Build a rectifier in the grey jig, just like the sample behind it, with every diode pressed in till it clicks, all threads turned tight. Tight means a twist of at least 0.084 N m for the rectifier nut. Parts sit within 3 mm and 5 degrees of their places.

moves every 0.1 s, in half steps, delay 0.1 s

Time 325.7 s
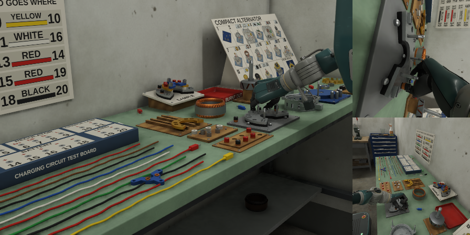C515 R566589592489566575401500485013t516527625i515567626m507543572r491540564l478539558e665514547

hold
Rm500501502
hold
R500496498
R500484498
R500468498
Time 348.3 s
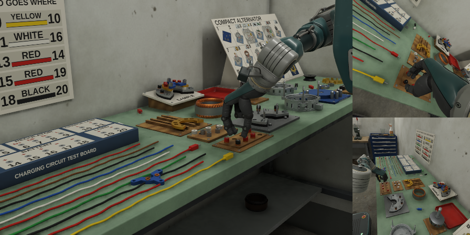C515 R538583512500600500431500572022t515528625i524565625m506565626r490540566l478539560e609522556

R500520496
R500526496
R500524496
R500514498
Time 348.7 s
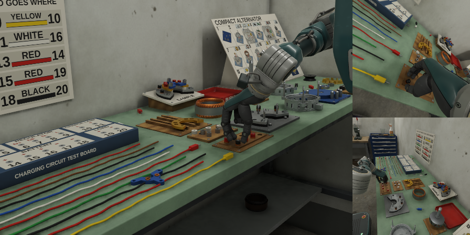C515 R537588512500600500431500572022t515528625i524565625m506565626r490540566l478539560e609524555

hold
hold
Rt500504500i500497500m500497500
Rt500506500i500495500m500495500
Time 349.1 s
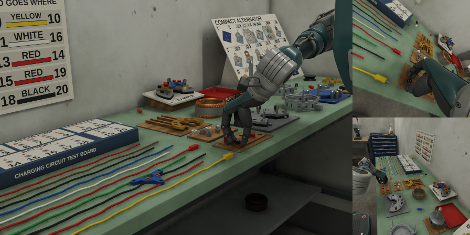C515 R537589512500600500431500572021t515529625i524565625m506565625r490540566l478539560e609525555

Rt500506500i500495500m500494500
Rt500506500i500494500m500494500
Rt500505500i500494500m500494500
Rt500501500i500494500m500499500
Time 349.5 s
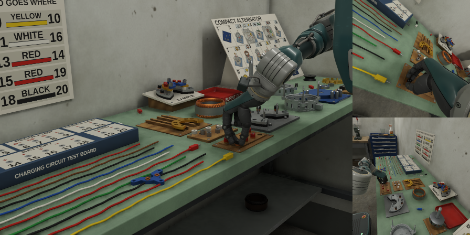C515 R537589512500600500431500572008t515535625i524557626m507559626r490540566l478539560e609525555

Ri500494500
Rt500505498i499498499m500497498
Rt501510498i499498499m500494498r500500499l501500499
Rt501512497m499493498r500500497l501500497
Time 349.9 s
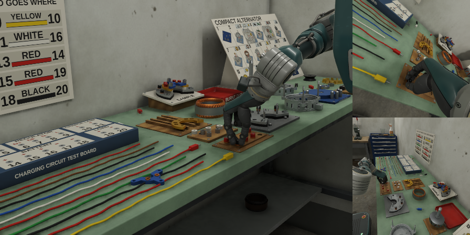C515 R537589512500600500431500572006t515535625i524554626m507558626r490540566l478539560e609525555

Ri499497499
Rt501510497i499496498r500500497l501500497
Rr500500497l500500498
Rl500500498
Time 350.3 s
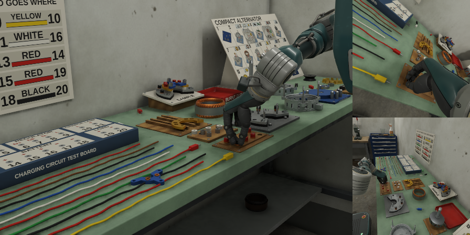C515 R537589512500600500431500572005t515537625i524554625m506558626r490540561l479539556e609525555

Ri499497499r500500497l500500498
R500496498
R500482498t500509497r500501498l500501498
R500464498e502476506
R504444506e511462509
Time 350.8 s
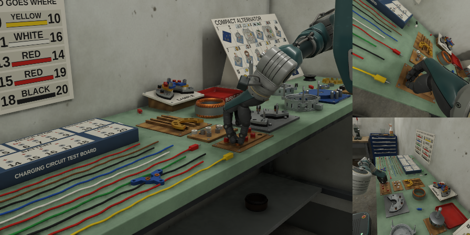C515 R537586512500600500431500572005t515537625i524555625m506558626r491540559l479540553e609523555

R509432522500502500500m500493497r499501499l500501499e529454513
R520440547500510500500
R530458571500518498500
R536478586500522498500t499509497r500501499l500501499
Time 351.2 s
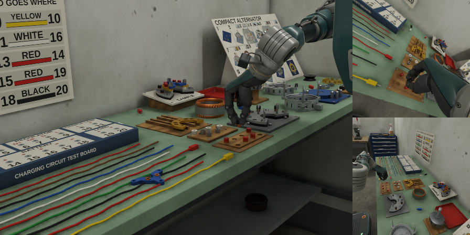C515 R540575517500600500433500574005t515537625i524555625m506558626r490541558l478541552e615516557

R537492592500522500500
R539500592502522500500e582486496
R539500590502522500500e578482494
R537500590502520500500e570486490
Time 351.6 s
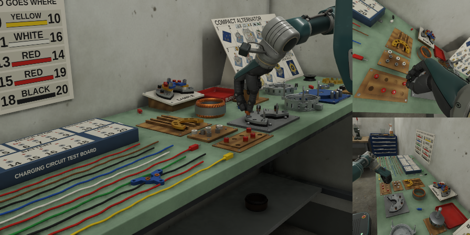C515 R548572537500600500446501584005t515537625i523555625m506558626r490542557l478542551e632513558

R536504586502520500500e562492489
R527522567500516500500
R516542541500510500500
R509546516
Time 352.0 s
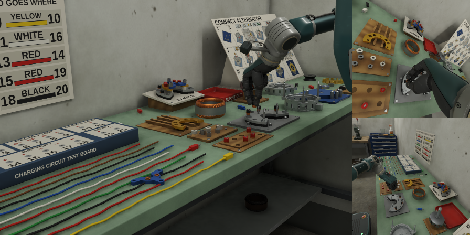C515 R555574555500600500458500591005t515537625i523555625m506558626r490542557l478542551e644511556

R502536502
R500518496
R500506496
hold
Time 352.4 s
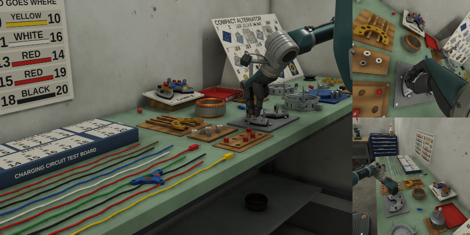C515 R556582557500600500459500591005t515537625i523555625m506558626r490542557l478542551e644514555

hold
R502502500
R502506500
R502508500
R500506498
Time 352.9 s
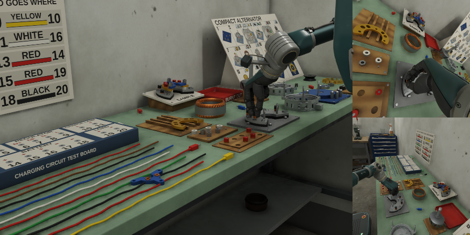C515 R556583558500600500460500591005t515537625i523555625m506558626r490542557l478542551e645514555

hold
R500500496
R500500496
R498500496
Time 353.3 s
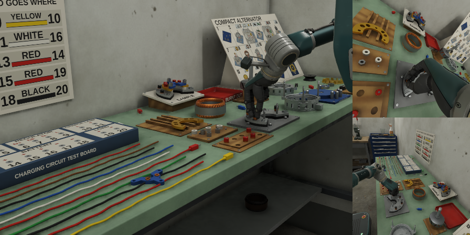C515 R556584558500600500460500591005t515537625i523555625m506558626r490542557l478542551e645514555

R498500496
R498500494
Rt498509497m500493496r500501500
Rt499506498i500498499m500494497
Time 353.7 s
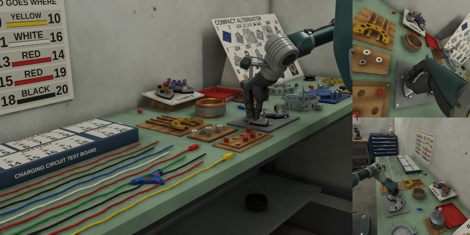C515 R556584557500600500460500591005t515537625i523555625m506558626r490542557l478542551e644514555

Rt500502500i500499500m500498500r499500500
Rt500499500i500501500m500500501r500499500
Rt500499500i500502500m500501500
Rt500498500i500502500m500502500
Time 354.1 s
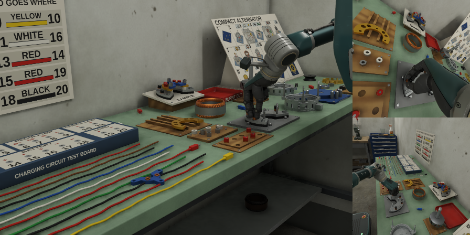C515 R556584557500600500459500591007t514535625i524555625m506559627r490542557l478542551e644514555

Rt500498500i500503500m500502499
R500500498t500495499i500507500m500505499r500500501l500499501
Rt501495499i500507500m500505499r500498503l500500503
Rm500503500r500499506l500499504
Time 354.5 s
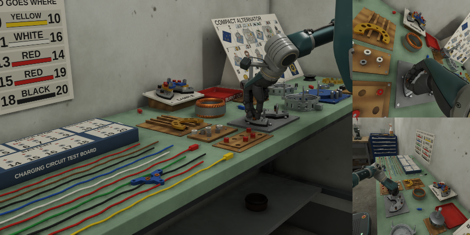C515 R556584557500600500459500591012t514533625i524559625m506562626r490542557l478542552e644514555

Rm500501500r500499504l501497504
Rr500500503l501498504
Rr500500502
Rm500499500r500500502
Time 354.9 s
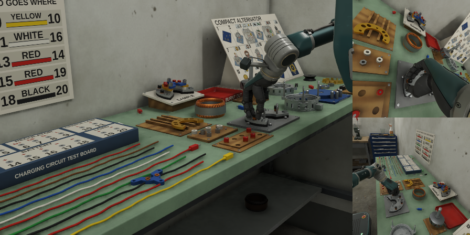C515 R556584557500600500459500591020t515529624i524564625m506565626r490540563l479539557e644514555

Rr500500502l500500502
Rr500500502
R500496498r500500502
R500482498
R500464496i500501500m500501500
R497450488500494500500
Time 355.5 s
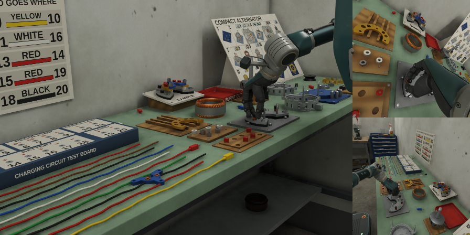C515 R556583557500600500460500591020t515529624i524564625m506564626r490540566l478539559e644514555

R493446478500486500500
R486462459500470500500
R479484443500456500500e502486500
R477502435500448500500e502494500
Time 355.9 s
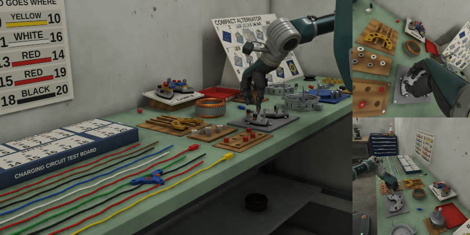C515 R554573553500600500449500586021t515529624i524565625m506565626r490540566l478539559e646511555

R479510439500448500500e506502500
R483526449500460500500e498512500
R488538461500474502500e492514500
R493542474498486502500
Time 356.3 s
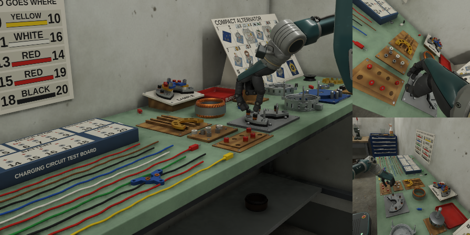C515 R550576541501600500423500564021t515529624i524565625m506565626r490540566l478539559e645511555

R497536488
R500520496500500500500
hold
hold
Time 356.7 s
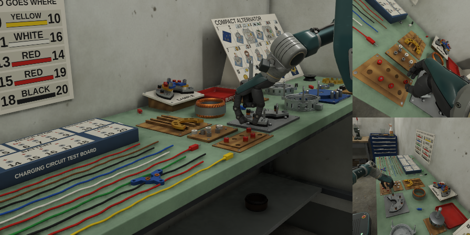C515 R549583538500600500419500559021t515529624i524565625m506565626r490540566l478539559e643514556

hold
R500510496
R500522496
R500526496
R500522496
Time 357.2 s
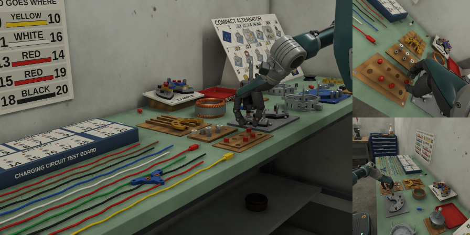C515 R549586538500600500419500559021t515529624i524565625m506565626r490540566l478539559e642516556

R500514496
hold
hold
Rt500501501i500497500m500496500
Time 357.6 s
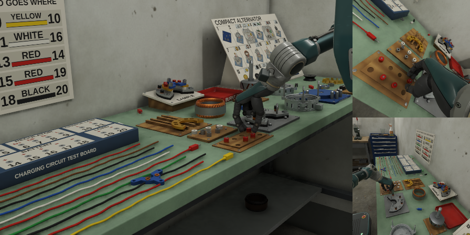C515 R549589538500600500419500559021t515529624i524565625m506565626r490540566l478539559e642517556

Rt500504501i500495500m500494500
Rt500504500i500495500
Rt500506500i500495500m500494500
R500498498t500506500i500495500m500494500
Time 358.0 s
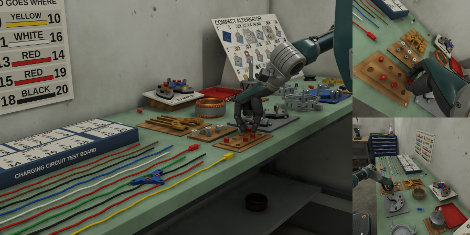C515 R549589538500600500419500559011t515533625i524559625m506559626r490540566l478539559e642517556

Ri500495500m500496500
Rt500500499i500494500m500500499
Ri500494500
Rt500507498i499499499m500495498
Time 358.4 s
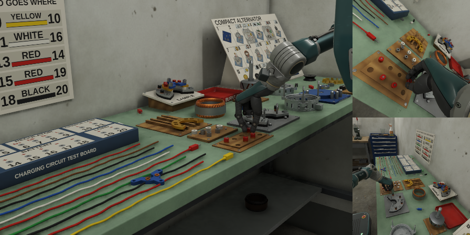C515 R549588538500600500419500559008t515533625i524553626m506558626r490540566l478539559e642517556

Rt500512497i499499498m500492497r500500498l501500498
Rt501513497r500500497
Rt501511497i499498499l501500497
Ri499497499r500500497
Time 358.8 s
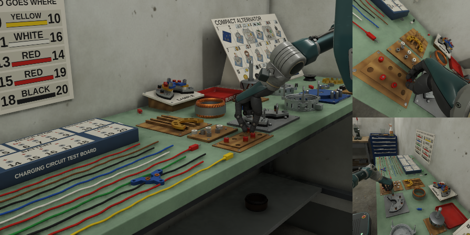C515 R549589538500600500419500559005t516536624i524554625m507558626r490540563l479539557e642517556

Rt500509498m499492497r500500497l500500498
Rr500500497l500500498
R500496498
R498484500t500510497r500500497l500501498
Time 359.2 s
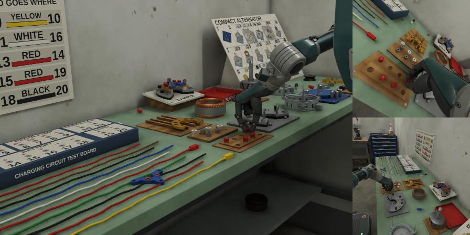C515 R549588538500600500419500559005t516536625i523554625m506557626r490540560l479539555e642517556

R494468502
R477460515
R455460530500502500500r500501499l500501498
R436476543e454484510
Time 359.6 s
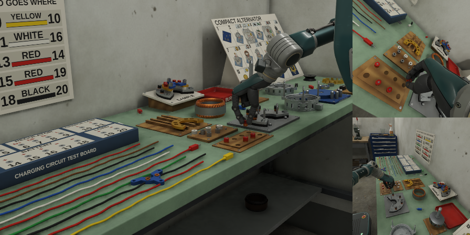C515 R544581542500600500420500559005t516536625i523554625m506557627r490540558l479541553e640514556

R423490552
R419498556502502500500t499510497r499501499
R421498554t499511497
R421498554t499512496i499496499m500491496r500501499
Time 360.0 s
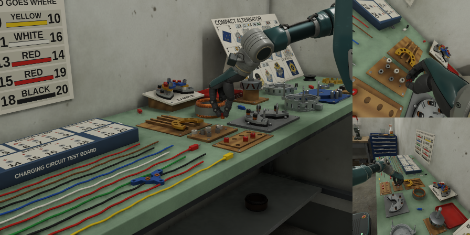C515 R527580554501600500420501560005t515536625i523554625m506557627r490541557l478541552e626513558

R423498554500502502500t500513496r500501499l500501499e436496499
R428498550
R438500543502502500500r500501499
R459508528502502500500
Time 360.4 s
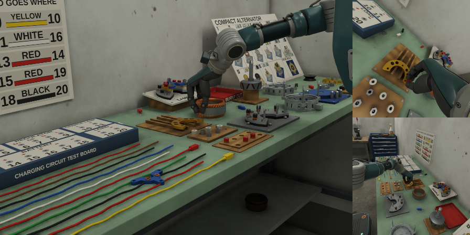C515 R512580565501600499421501561005t515536625i523554625m507558627r490542556l478542551e612513558

R479516513
R492512504t499511496
Rt499509497i500498499m499492497
Rm499492496
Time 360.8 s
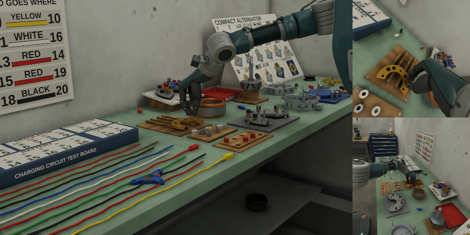C515 R509583567500600500421501562005t515536625i523554625m507558627r490543556l478542551e609515557

hold
hold
R502502498
R504506498
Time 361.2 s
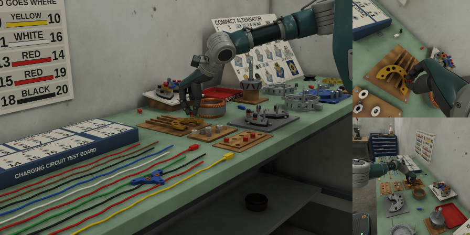C515 R509583567500600500421500562005t515536625i524554625m506557626r490543556l478542551e609515557

R502508498
R502506498
R500502496
hold
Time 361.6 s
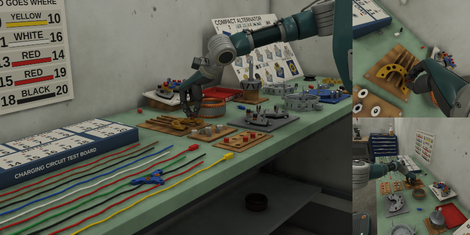C515 R509584568500600500421500562005t515536625i524554625m506557626r490543556l478542551e610515557

hold
R498500494
hold
R498500494
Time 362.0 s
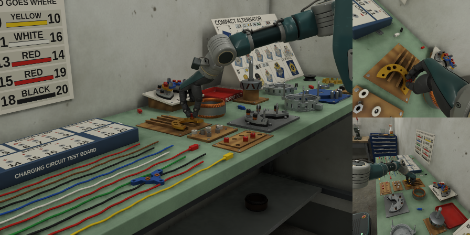C515 R509584567500600500421500562005t515536625i524554625m506557626r490543556l478542551e609516557

hold
Rt500507498i500499500m500494498
Rt500503499m500498499
Rt500499500i500501500m500501500
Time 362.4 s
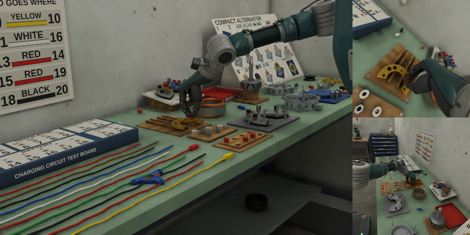C515 R509584567500600500421500562005t515536625i524554625m506558626r490543556l478542551e609516557

Rt500499500m500501500
Rt500498500i500502500m500502500
Rt500498500i500503500m500502500
Rt500495500i500507500m500505499r500499501l500499501
Ri500508500m500505499r500497503l501497503
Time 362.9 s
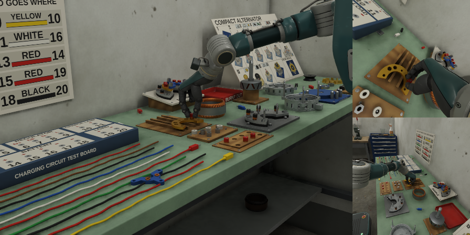C515 R509584567500600500421500562010t515533625i524556625m506560626r490543556l478542551e609516557

Rr500498506l501497504
Rm500501500l501499505
Rr500500503l500500504
Rr500500502l500500502
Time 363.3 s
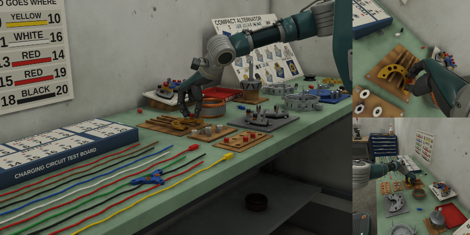C515 R509584567500600500421500562020t515529625i524563625m506565626r490540561l479539555e609516557

Rr500500502l500500502
Rt500500499r500500502
Rr500500502l500500502
Rr500500502
hold
R502496498
R502482496
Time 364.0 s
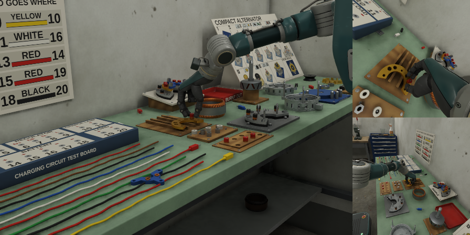C515 R509584567500600500421500562020t515529624i524564625m506564626r490540565l478539559e609516557

R503466490t500499500i500501500m500501499
R514462465500494500500
R529472434500488500500i500501500m500501500e526484505
R540484412500486500500e530488504
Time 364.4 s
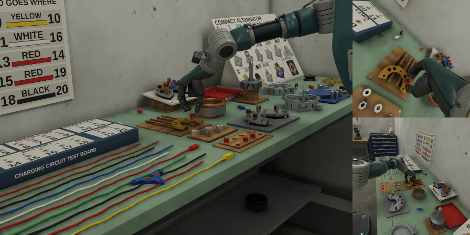C515 R510579564500600500420500560021t515529624i524564625m506565625r490540566l478539559e611513557

R543494402500484500500e532494504
R545500400500482500500
R545500400500482500500
R547500399500482498500
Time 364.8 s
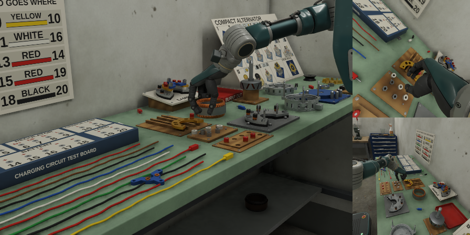C515 R519577545499600500414499551022t515528624i524565625m506566625r490540566l478539559e618512558

R545500400500484498500
R541508408498484498500e506508500
R536516422498486500500e502510498
R524526451500490500500e500514498
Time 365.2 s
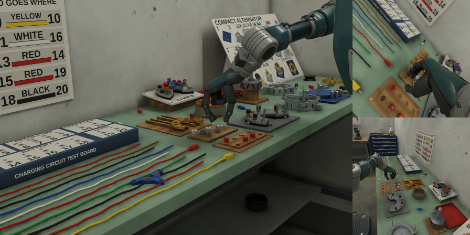C515 R529578522500600500408500539022t515528624i524565625m506566625r490540566l478539559e620515558

R511530475
R501520490
R500506496
hold
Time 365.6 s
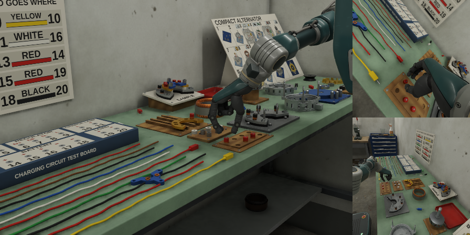C515 R531583518500600500407500536022t515528624i524565625m506566625r490540566l478539559e620517558

hold
R500510498
R498522496
R500526496
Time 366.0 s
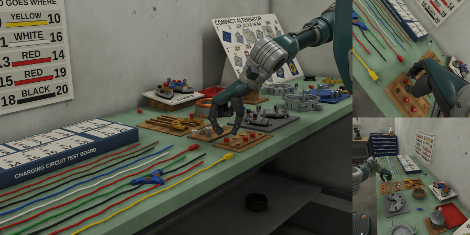C515 R531585518500600500407500536022t515528624i524565625m506566625r490540566l478539559e619519557

R500522498
R500514498
hold
hold
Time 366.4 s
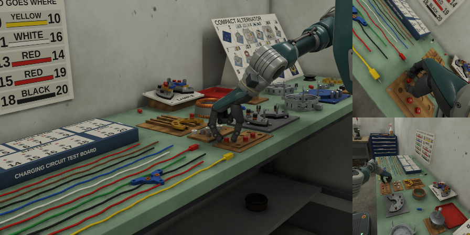C515 R531589518500600500407500536022t515528624i524565625m506566625r490540566l478539559e619521557

Rt500502500i500498500m500497500
Rt500504500i500496500m500495500
Ri500496500m500495500
Rt500504500i500496500m500495500
Rt500503500i500496500m500495500
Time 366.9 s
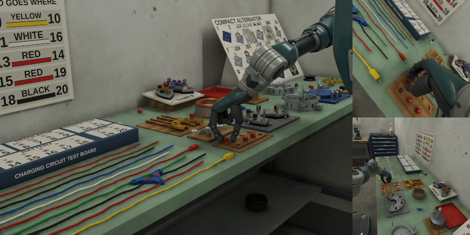C515 R531589518500600500407500536014t515532624i524561625m506561625r490540566l478539559e619521557

Rt500503500i500496500m500495500
Rt500503500i500495500m500494500
Rt500499500i500495500m500500499
Ri500495500
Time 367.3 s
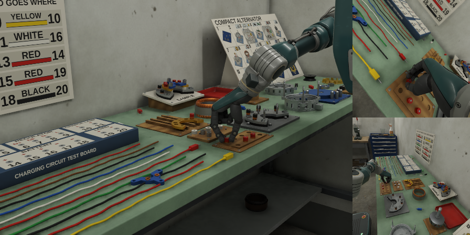C515 R531588518500600500407500536008t515533624i524556625m506556626r490540566l478539559e619520557

Rt500502500i499497500m500497499
Rt500508498i499499499m500495499
Rt500509498m500495499r500500497l501500497
Rt501509497i499498498m499495498
